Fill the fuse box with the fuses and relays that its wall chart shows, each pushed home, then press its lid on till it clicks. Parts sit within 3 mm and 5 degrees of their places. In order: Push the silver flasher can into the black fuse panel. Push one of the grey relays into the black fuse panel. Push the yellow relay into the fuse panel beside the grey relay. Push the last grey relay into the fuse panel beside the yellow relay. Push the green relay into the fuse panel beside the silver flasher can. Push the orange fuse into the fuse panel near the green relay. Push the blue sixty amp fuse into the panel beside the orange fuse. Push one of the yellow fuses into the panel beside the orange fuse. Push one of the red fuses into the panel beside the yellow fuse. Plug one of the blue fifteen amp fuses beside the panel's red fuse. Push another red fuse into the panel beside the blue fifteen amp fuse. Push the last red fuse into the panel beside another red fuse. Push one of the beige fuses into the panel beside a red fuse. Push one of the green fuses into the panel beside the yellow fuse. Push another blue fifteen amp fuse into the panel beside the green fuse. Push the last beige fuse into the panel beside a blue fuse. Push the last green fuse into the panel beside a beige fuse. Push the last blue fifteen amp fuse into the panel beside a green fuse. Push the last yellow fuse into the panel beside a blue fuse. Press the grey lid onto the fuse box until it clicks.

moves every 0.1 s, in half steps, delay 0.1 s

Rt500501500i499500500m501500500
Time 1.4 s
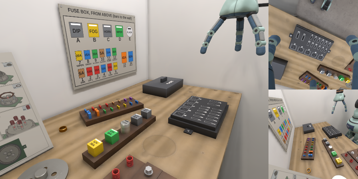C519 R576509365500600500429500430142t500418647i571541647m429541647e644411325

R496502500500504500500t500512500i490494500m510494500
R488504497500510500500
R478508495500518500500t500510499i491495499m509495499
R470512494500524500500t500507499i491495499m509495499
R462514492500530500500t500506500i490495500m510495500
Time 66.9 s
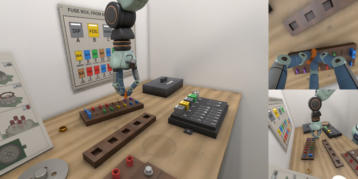C519 R493544376500600499403500522003t500487646i505505644m495506644e544434327

R596490504500568498500
R594492503500568500500
R594494505500568500500
R594496505500566498500
R594496505498566498500
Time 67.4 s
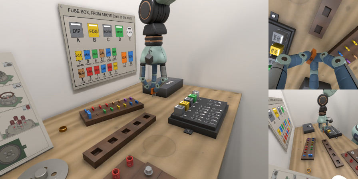C519 R522542377500600500440500580003t500487646i505505644m495506644e560424323

R596498506498568498500
R594500503500568498500
R594504503500566498500
R594506503500566498500
R596508506500568498500
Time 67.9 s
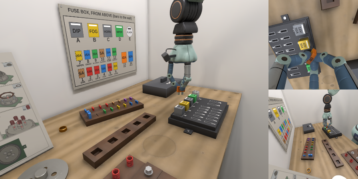C519 R545542378500600499494501600003t500487646i505505644m495506644e568420321

R594510505500566500500
R592516503500564500500
R588520503500562498500
R574526502500552498500
R556532503500540498500
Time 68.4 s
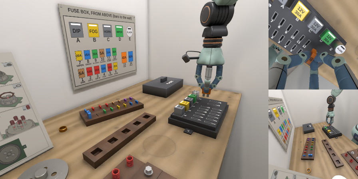C519 R569546380499600499552501586003t500487646i505505644m495506644e575418322

R534532502500524498500
R514526501500510498500
R502516500
hold
hold
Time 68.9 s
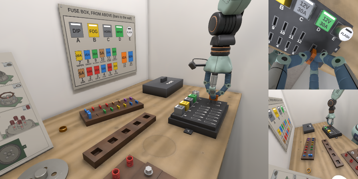C519 R575553380500600499564501577003t500487646i505505644m495506644e577421328

hold
R500504500
R500508500
R500512502
R500512502
R500514500
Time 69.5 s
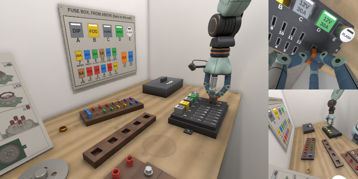C519 R576554380500600499564501577003t500487646i505505644m495506644e576421329

R500514500
R500516500
R500516500
R502520500
R502522500
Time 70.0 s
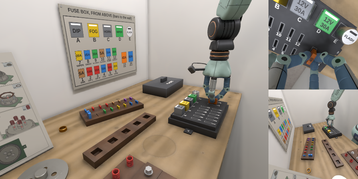C519 R575557380500600500564501577003t500487645i505506644m495506644e576423331

R500518500
hold
hold
R502508500t500512494i486490490m513491491
R502502500t500500501i499500500m501500500
R500500500t500498500i501501500m498501500
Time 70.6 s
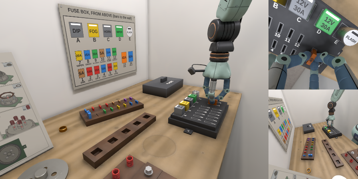C519 R575558380500600499564501577004t500486645i505506644m495506644e576423332

R500500500t500497500i503502500m497502500
R500498500t500497499i503501499m497501499
R500494500
R500482500
R496472500500498500500i506503501m495502501
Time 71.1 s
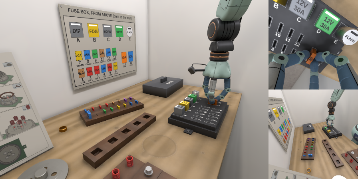C519 R575557380500600499564501577012t500482645i509508644m491508643e576422330

R476468499500484500500t500498501i507503502m493502502
R452468495500468500500i507502502m493502502
R430474494500454500500t500497501i505501501m495502502
R414480495500442500500
R404486492500436500500m498501501
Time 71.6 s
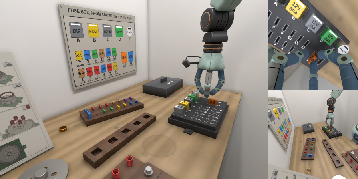C519 R564549379500600500541500591024t500479646i517511646m483510646e572420323

R402490492500434502500
R400494492498432502500
R400496492498432500500i501500500
R398496492500434502500
R400496492500434502500
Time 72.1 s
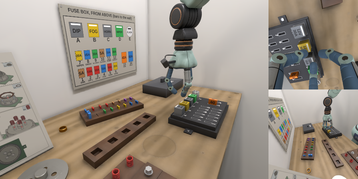C519 R537546377501600500479501598026t500479646i518511646m482511646e563422323

R402498492500432502500
R400500492500432502500
R400502492500434502500
R400502492500434502500
R402502492500434502500
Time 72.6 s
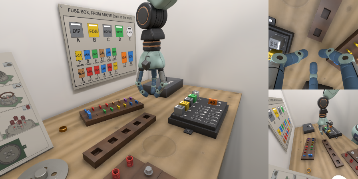C519 R513546375501600500430501571027t500479646i518511646m482511646e554427324

R400504492500432500500
R400506492500434500500
R400506492500434502500
R400506492500432502500
R402508492500434502500
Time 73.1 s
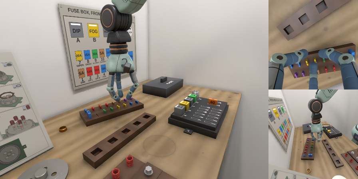C519 R483547373501600500400501510027t500479646i518511646m482511646e538439327

R406510493500438502500
R412512493500440500500
R426514494500448500500
R440516494500460502500
R462518496500476502500
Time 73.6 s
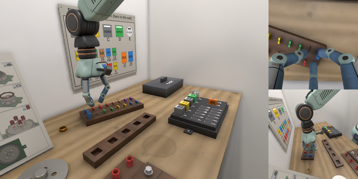C519 R460550371501600499410501457027t500479646i518511646m482511646e525454328

R480518497500486502500
R490512499
hold
hold
hold
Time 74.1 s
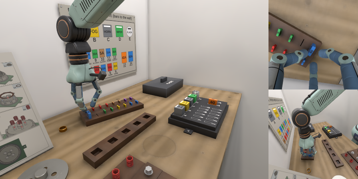C519 R456553370500600499414500448027t500479646i518511646m482511646e523457329

R502510500
R502520500
R500526500
R498524502
R500522500
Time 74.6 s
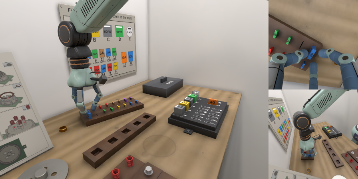C519 R456557371500600499414500448027t500479646i518511646m482511646e523458329

R500516500
R500508500
hold
Rt500504500i497498500m504497500
R500500500
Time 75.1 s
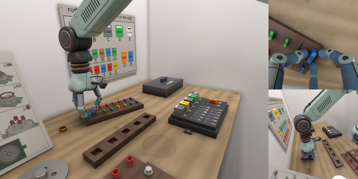C519 R456560371500600499414500448026t500479646i518511646m482511646e522460330

Rt500504500i497498500m504497500
Rt500504500i497498500m504497500
Rt500504500i497498500m504497500
Rt500504500i497498500m504497500
Rt500499500i496498500m501500500
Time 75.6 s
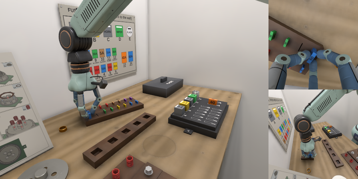C519 R456560371500600499414500448014t500485647i514508646m488507647e522460330

Ri496498500
Ri496497500
Ri496497500
Ri496497500
Rt500506497i494496496m507495496
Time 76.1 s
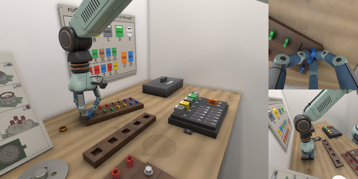C519 R456560371500600499414500448012t500483647i510506647m488507647e522460330

Rt500516492i483490487m519488487
Rt500524486i474484477m528483478
Rt500526485i475483478m525484479
Rt500524485i475484477m525484478
hold
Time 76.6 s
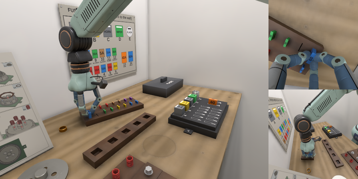C519 R456560371500600499414500448003t500486646i505505644m495505644e522460330

hold
R500484500
R504468500500502500500
R518452503500510500500
R538444504500524500500
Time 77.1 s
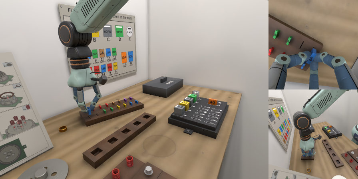C519 R457556371500600499414500450003t500486645i505505644m495505644e523458329

R564446508500542500500
R587456511500556500500
R601464514500564498500
R605472512498568498500
R607480512498570498500
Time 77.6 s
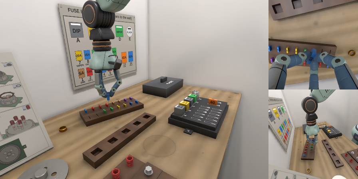C519 R477543373500600500400500494003t500486645i505505644m495505644e536441327

R607484514500570498500
R605488514500568498500
R605492514498570500500
R607494514498570500500
R607494514500570498500
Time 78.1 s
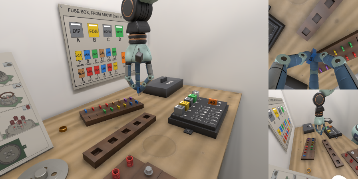C519 R506540377499600499418500557003t500486645i505505644m495505644e552428324

R605496512500568498500
R607500512500568498500
R607502514500568498500
R605504514500568498500
R607506514500570498500
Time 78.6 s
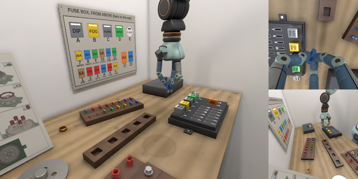C519 R538540381499600500475500597003t500486645i505505644m495505644e567420321

R605510512500568498500
R605512512500568498500
R605516512500568498500
R601520512500566498500
R593526513500560498500
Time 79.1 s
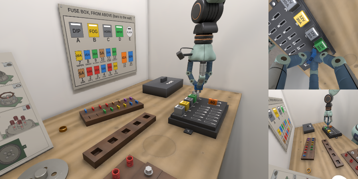C519 R567544384499600500538501593003t500486645i505505644m495505644e575419324

R578530511500550498500
R560534507500538498500
R536534504500524498500
R516528501500510500500
R504516500
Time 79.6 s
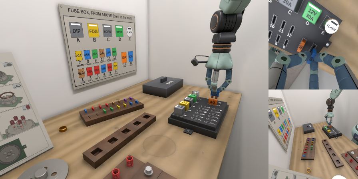C519 R580551386500600499564501577003t500486645i505505644m495505644e579422330

hold
hold
hold
R500504502
R500508502
R500510502
